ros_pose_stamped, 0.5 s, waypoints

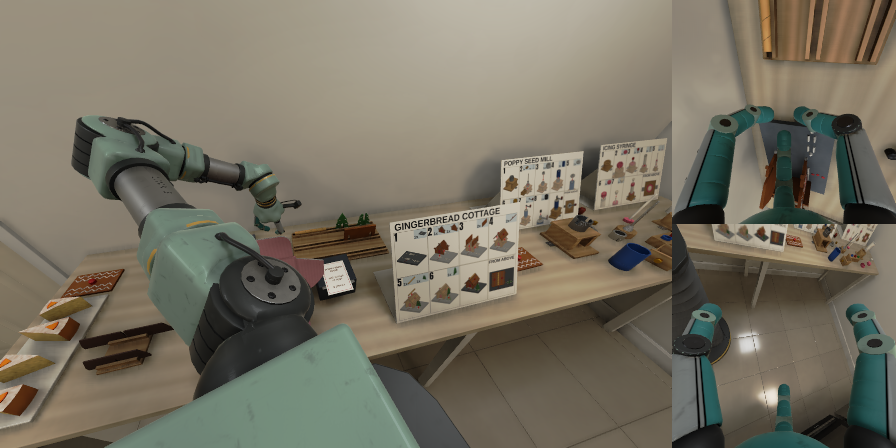R 231 -398 1254, 59 48 -65, 63 -78 0, 142, tips 0 -82 147, 71 41 147, -71 41 147. L 145 711 925, 6 31 -95, 28 -92 -28, 27, tips 0 22 146, 19 -11 146, -19 -11 147. Base. Head 62 40. Camera 57 77 1447, 36 68 -64, 88 -47 0
right_pose: {position: {x: 0.2313, y: -0.3976, z: 1.2538}, orientation: {x: -0.856, y: -0.305, z: -0.394, w: 0.139}}
right_gripper: {position: 0.1421}
right_thumb: {thumb_x: 0.0000, thumb_y: -0.0818, thumb_z: 0.1467}
right_index: {index_x: 0.0707, index_y: 0.0408, index_z: 0.1467}
right_middle: {middle_x: -0.0707, middle_y: 0.0408, middle_z: 0.1467}
left_pose: {position: {x: 0.1452, y: 0.7112, z: 0.9251}, orientation: {x: -0.978, y: -0.134, z: -0.053, w: 0.150}}
left_gripper: {position: 0.0271}
left_thumb: {thumb_x: 0.0000, thumb_y: 0.0215, thumb_z: 0.1464}
left_index: {index_x: 0.0186, index_y: -0.0111, index_z: 0.1464}
left_middle: {middle_x: -0.0187, middle_y: -0.0106, middle_z: 0.1466}
base: {forward: 0.0000, left: 0.0000, turn_left: 0.000}
head: {pan: 1.083, tilt: 0.700}

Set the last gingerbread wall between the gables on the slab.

right_pose: {position: {x: 0.2358, y: -0.3989, z: 1.2524}, orientation: {x: -0.856, y: -0.305, z: -0.393, w: 0.139}}
left_pose: {position: {x: 0.1484, y: 0.7102, z: 0.9254}, orientation: {x: -0.978, y: -0.133, z: -0.052, w: 0.150}}
left_gripper: {position: 0.0273}
left_thumb: {thumb_x: 0.0000, thumb_y: 0.0207, thumb_z: 0.1464}
left_index: {index_x: 0.0182, index_y: -0.0116, index_z: 0.1463}
left_middle: {middle_x: -0.0184, middle_y: -0.0107, middle_z: 0.1467}
base: {forward: 0.0917, left: -0.0236, turn_left: 0.000}
